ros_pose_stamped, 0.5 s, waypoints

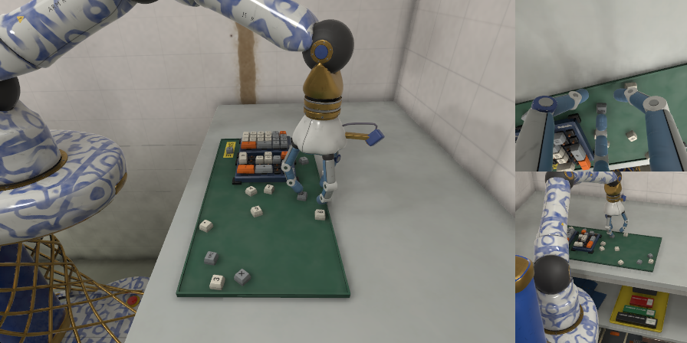R 640 -30 33, -1 -1 -100, -70 -72 1, 44, tips 0 -30 146, 26 15 146, -26 15 147. Base. Camera 554 -497 372, -4 84 -54, 100 3 -3
pose: {position: {x: 0.6402, y: -0.0303, z: 0.0334}, orientation: {x: 0.926, y: -0.376, z: 0.000, w: 0.008}}
gripper: {position: 0.0438}
thumb: {thumb_x: 0.0000, thumb_y: -0.0298, thumb_z: 0.1464}
index: {index_x: 0.0259, index_y: 0.0148, index_z: 0.1462}
middle: {middle_x: -0.0257, middle_y: 0.0154, middle_z: 0.1469}
base: {forward: 0.0000, left: 0.0000, turn_left: 0.000}

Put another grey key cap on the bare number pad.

pose: {position: {x: 0.6297, y: -0.0277, z: 0.0451}, orientation: {x: 0.926, y: -0.377, z: 0.000, w: 0.007}}
gripper: {position: 0.0439}
index: {index_x: 0.0261, index_y: 0.0148, index_z: 0.1462}
middle: {middle_x: -0.0256, middle_y: 0.0149, middle_z: 0.1468}
